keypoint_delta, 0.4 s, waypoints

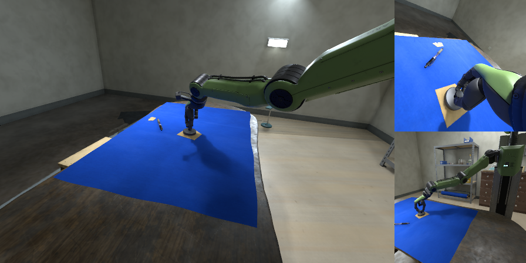R -10 318 744, 0 100 0, -20 0 98, 14, tips 16 32 124, 23 61 125, 6 61 125, -10 42 56. Camera 939, 3 42 91, 100 -7 0

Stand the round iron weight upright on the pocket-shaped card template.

R499503500498500513503500487t501520493i498489497m500490496r500499500
